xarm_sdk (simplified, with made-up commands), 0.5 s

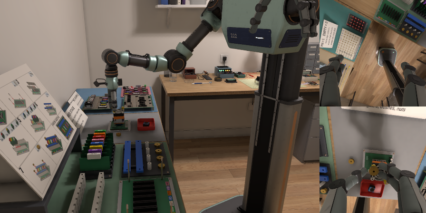R 577 -361 115, 0 0 -100, -24 -97 0, 26, tips 0 -22 146, 12 21 147, -12 21 147. L 411 362 495, 0 0 -100, 0 -100 0, 126, tips 0 75 145, 12 -74 147, -12 -74 147. Base. Camera 948 782 526, -45 -83 -33, -88 48 0
right.set_servo_cartesian([577.1, -361.2, 114.6, -180.0, 0.2, -13.9])
right.set_gripper_position(177)
right.move_thumb(0.0, -22.2, 145.5)
right.move_index(11.5, 21.2, 146.8)
right.move_middle(-11.5, 21.0, 146.6)
left.set_servo_cartesian([410.5, 362.3, 495.5, 180.0, 0.1, 0.0])
left.set_gripper_position(850)
left.move_thumb(0.0, 75.1, 145.4)
left.move_index(11.5, -74.1, 146.5)
left.move_middle(-11.5, -74.1, 146.5)
base.move(0.0, 0.0, 0.0)

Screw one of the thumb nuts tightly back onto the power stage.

right.set_servo_cartesian([574.9, -362.8, 113.8, -179.8, 0.1, 52.4])
right.set_gripper_position(178)
right.move_thumb(0.0, -22.3, 145.5)
right.move_index(11.5, 21.4, 146.7)
right.move_middle(-11.5, 21.2, 146.5)
left.set_servo_cartesian([410.7, 362.4, 495.3, 180.0, 0.1, 0.0])
base.move(-0.1, -0.1, 0.0)
